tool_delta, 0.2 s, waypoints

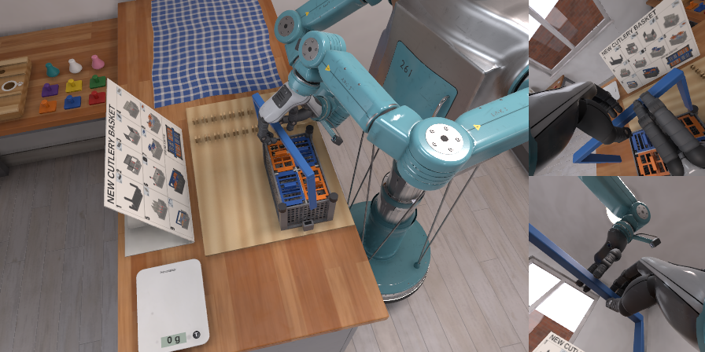R -13 712 651, -89 0 -46, 0 -100 0, 11, tips 14 34 124, 21 59 125, 3 60 125. L 2 708 602, 9 99 7, 89 -11 45, 32, tips 15 -23 125, 21 -70 125, 4 -70 125. Base. Camera 1027, -4 83 56, 100 5 0

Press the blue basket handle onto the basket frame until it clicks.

R500500500500500500489t503521492i500488495m501491496 L500500501t500500500i500501500m500500500 B500500500
